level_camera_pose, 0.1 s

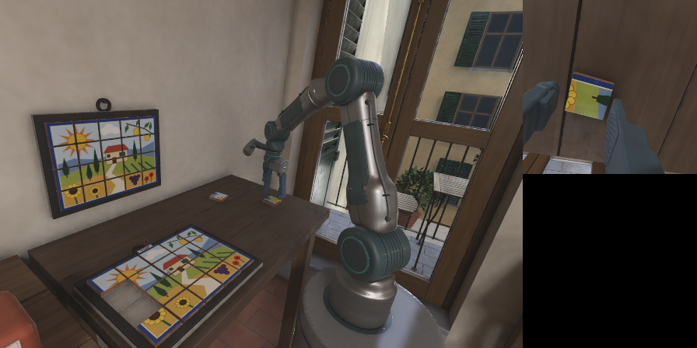R 68 431 979, -4 100 3, -80 -5 60, 60. Base. Camera 1332, 4 35 94, 99 -10 0
R517608495496600503420495560060 B500500500

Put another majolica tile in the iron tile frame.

R517610495
